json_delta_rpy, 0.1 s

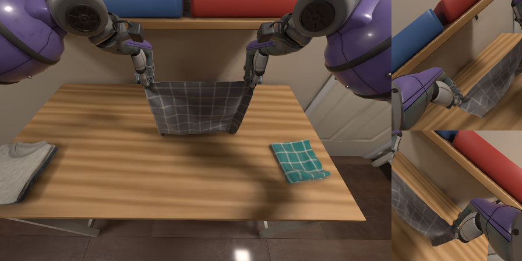R 530 -148 1061, -2 -1 -100, 98 20 -2, 0, tips 15 40 124, 23 51 126, 3 46 124, -12 46 121. L 531 132 1061, -2 1 -100, -98 21 2, 0, tips 15 -45 125, 23 -54 127, 2 -47 125, -13 -47 122. Base. Head 0 52. Camera 158 0 1318, 62 0 -78, 0 -100 0

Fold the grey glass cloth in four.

{"right": {"position": {"x": -4.7, "y": 0.0, "z": -3.5}, "rotation": {"roll": 0.0, "pitch": 0.6, "yaw": 0.0}}, "left": {"position": {"x": -5.0, "y": 0.1, "z": -3.1}, "rotation": {"roll": 0.2, "pitch": 0.8, "yaw": 0.0}}}
